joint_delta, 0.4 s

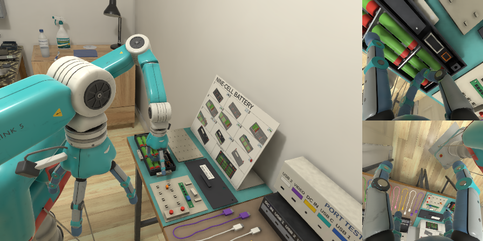R joints 151 75 -105 105 138 -100 -33, 345 -238 330, 0 0 -100, 0 100 0, 126, tips 0 -73 123, 72 0 123, 0 72 123, -72 0 123. L joints 120 62 -115 119 -71 59 94, 410 207 39, 0 0 -100, 89 45 0, 0, tips 0 5 123, 89 0 115, 0 -4 123, -90 0 114. Torso joints 305. Base. Camera 484 -544 699, 1 85 -53, 99 6 11

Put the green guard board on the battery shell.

R499500500500500500500500 L513444516427549522588518t500513501i505500497m500486501r493500494 B500500500
